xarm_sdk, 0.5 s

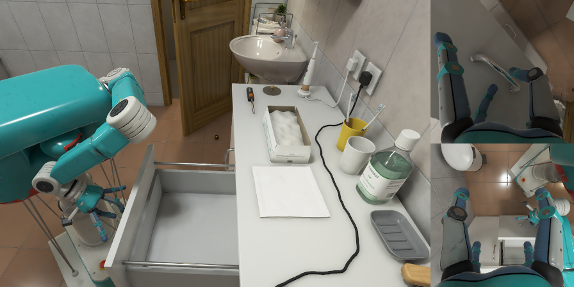R 349 -205 1027, 0 0 -100, 0 100 0, 126, tips 0 -73 123, 72 0 123, 0 72 123, -72 0 123. L 345 52 727, 48 49 -73, -51 -52 -69, 31, tips 0 24 123, 92 0 112, 0 -21 123, -95 0 110. Camera 883 -46 1402, -55 53 -64, 68 73 2
right.set_servo_cartesian([348.8, -204.7, 1027.5, -180.0, 0.0, -179.9])
right.set_gripper_position(850)
right.move_thumb(0.0, -72.6, 123.2)
right.move_index(72.4, 0.0, 123.3)
right.move_middle(0.0, 72.4, 123.3)
right.move_ring(-72.4, 0.0, 123.3)
left.set_servo_cartesian([345.0, 51.9, 726.5, -136.8, -0.1, -44.4])
left.set_gripper_position(209)
left.move_thumb(0.0, 23.7, 123.2)
left.move_index(92.0, 0.0, 112.2)
left.move_middle(0.0, -20.7, 122.7)
left.move_ring(-94.9, 0.0, 109.8)

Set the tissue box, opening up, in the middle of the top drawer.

right.set_servo_cartesian([348.9, -204.5, 1027.4, -179.9, 0.0, -179.9])
left.set_servo_cartesian([358.8, 52.4, 840.6, -152.1, -0.4, -44.5])
left.set_gripper_position(229)
left.move_thumb(0.0, 23.6, 123.1)
left.move_index(95.9, 0.0, 108.3)
left.move_middle(0.0, -23.8, 122.8)
left.move_ring(-96.6, 0.0, 108.0)
